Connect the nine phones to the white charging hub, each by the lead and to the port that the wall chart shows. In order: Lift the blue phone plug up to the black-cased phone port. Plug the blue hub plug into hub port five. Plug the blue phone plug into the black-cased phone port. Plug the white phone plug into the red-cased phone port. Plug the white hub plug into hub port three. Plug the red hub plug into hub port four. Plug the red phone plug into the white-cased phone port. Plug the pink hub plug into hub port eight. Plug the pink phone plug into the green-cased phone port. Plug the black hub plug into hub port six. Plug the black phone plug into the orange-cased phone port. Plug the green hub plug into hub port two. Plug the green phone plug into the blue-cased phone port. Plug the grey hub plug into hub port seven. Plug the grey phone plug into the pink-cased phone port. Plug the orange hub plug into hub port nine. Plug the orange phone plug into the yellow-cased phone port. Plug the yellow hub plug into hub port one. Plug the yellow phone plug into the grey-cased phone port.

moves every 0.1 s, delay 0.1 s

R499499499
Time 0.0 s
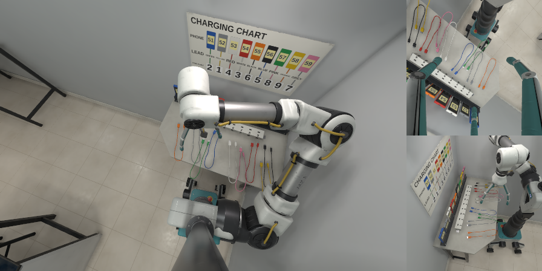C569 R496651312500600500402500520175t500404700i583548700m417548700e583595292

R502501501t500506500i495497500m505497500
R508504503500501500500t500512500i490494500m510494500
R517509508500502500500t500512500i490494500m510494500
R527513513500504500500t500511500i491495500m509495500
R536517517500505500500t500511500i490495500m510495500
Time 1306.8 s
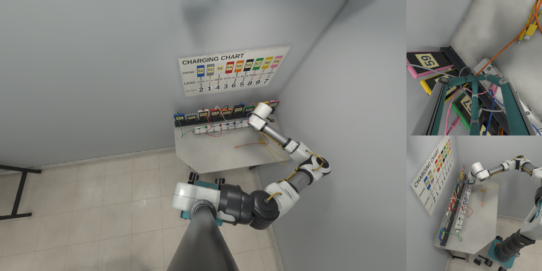C569 R601748383525590536414538466000t500496700i505505700m498504700e632684280

R500498497492501498500
R501498497487502497500
R502499497485503496500
R501500497487502497500
R500501498490502498500
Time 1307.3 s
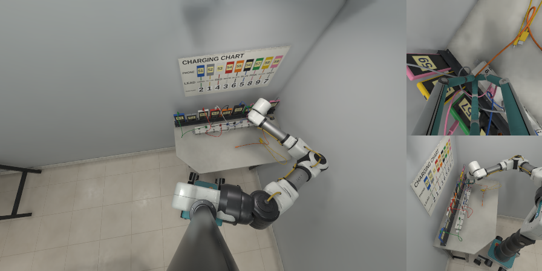C569 R601749381528593524414536463000t500496700i505505700m498504700e629683286

R499502499
R497501500
R496501501
R494500502500500499500
R494500503
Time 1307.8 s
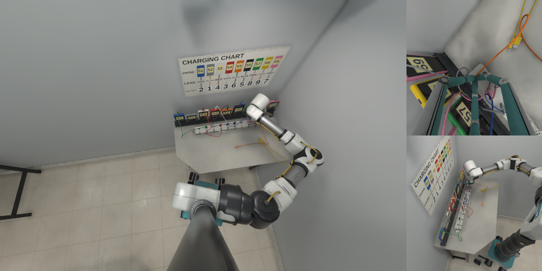C569 R602750380530594515414534461000t500496700i505505700m498504700e626682291

R493500503
R494500503
R494499502
hold
hold
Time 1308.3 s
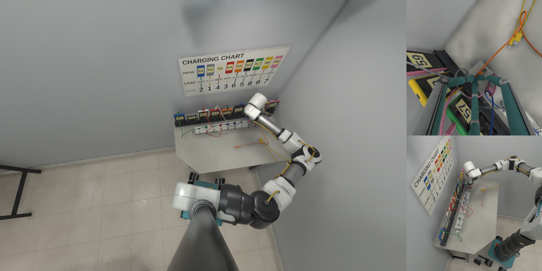C569 R599750382531594515415534461000t500496700i505505700m498504700e625683293

hold
R499499500
hold
hold
hold
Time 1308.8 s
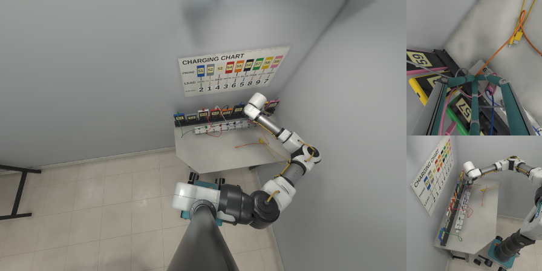C569 R599750382531594515415534461000t500496700i505505700m498504700e624683293

R499499500501500498500
R500499501501500496500
R501499501501500495500
R501499502501500494500
R501499503501500494500
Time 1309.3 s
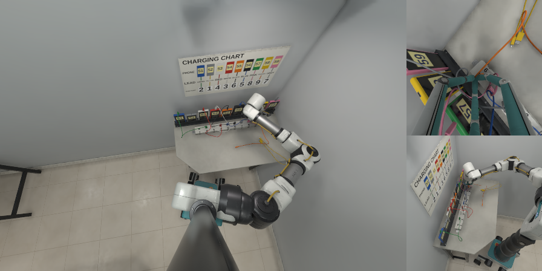C569 R600750383534593516416537461000t500496700i505505700m498504700e624683294

R501500503501500495500
R502500503501501496500
R502500503501501496500
R502500502500500496500
R501499502500500496500
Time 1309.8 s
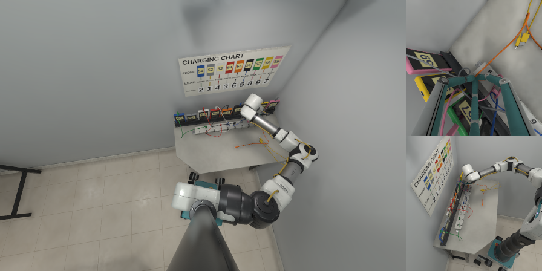C569 R601750384541590517418544462000t500496700i505505700m498504700e622684296

R500499501
hold
hold
hold
hold
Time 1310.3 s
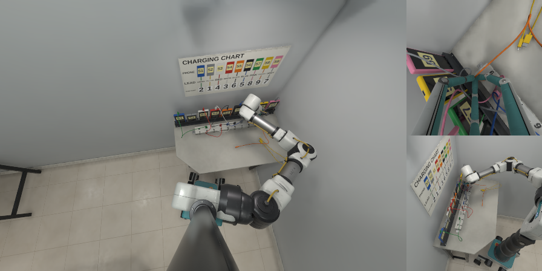C569 R602751385544588517420546462000t500496700i505505700m498504700e621684297

hold
R498499498
R498499496500500502500
R497499495500500503500
R497499495499500505500
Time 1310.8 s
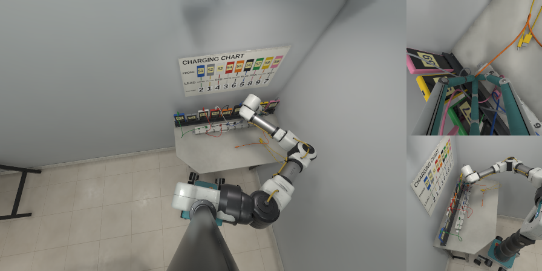C569 R602751385543589517420546462000t500496700i505505700m498504700e621684296

R497499495499500506500
R498498496498500508500
R499498496497499511500
R499498497497499512500
R500498498496500513500
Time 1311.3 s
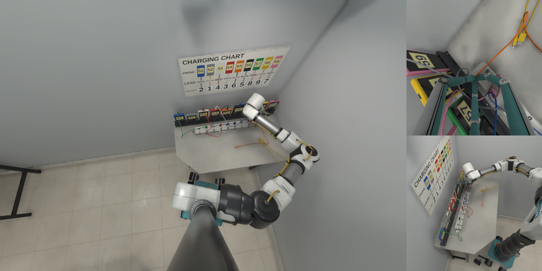C569 R601751383534593515416537461000t500496700i505505700m498504700e624683294

R500498498496500513500
R501498499496500513500
R501499498496499511500
R500499499496500510500
hold
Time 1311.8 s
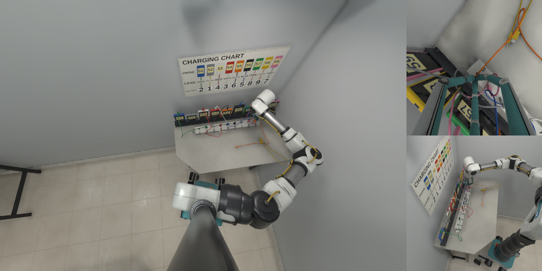C569 R600751382514599509410516459000t500496700i505505700m498504700e626682291

R499498500499500503500
hold
R499498499
hold
hold
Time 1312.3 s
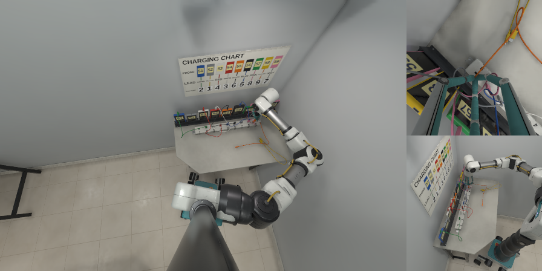C569 R600751382510599507410512458000t500496700i505505701m498504700e626682291

R499497498502500495500
R499495497504500491500
R500494496506500486500
R500494496507501484500e501499500
R500495496507501482500
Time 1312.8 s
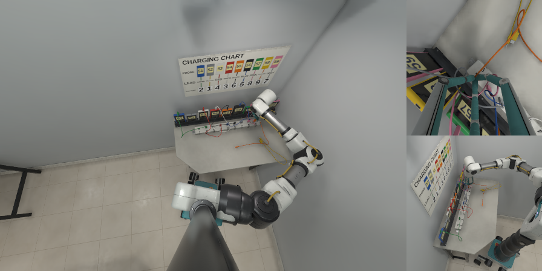C569 R601750382518598511411521459000t500496700i505505700m498504700e626682291

R499496496507500481500
R498498496507500481500
R497499496508500481500
R497501497507500484500
R497502497506500487500
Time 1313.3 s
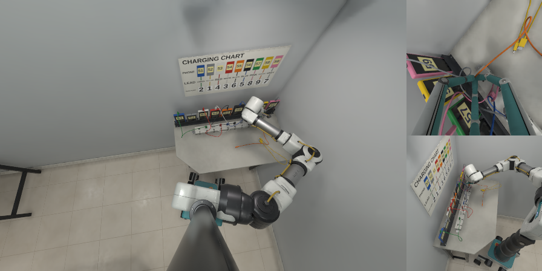C569 R603748381546586522422551464000t500496700i505505700m498504700e624684293

R498503498
R498504498501500499500
R498501500499500507500
R499499500498499513500
R499498500497498518500i478486489
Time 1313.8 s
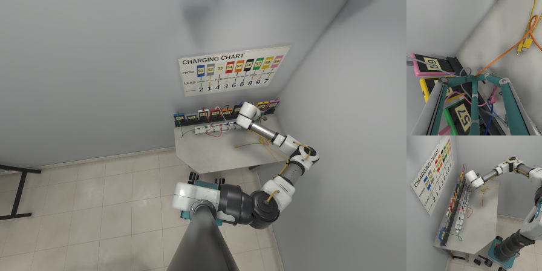C569 R603749381551582525425557466000t500496700i505504700m497504700e624685293

R499498500497498519500
R498498500497498520500
R498498501497498520500
R499498501497498519500
R500499500497499516500
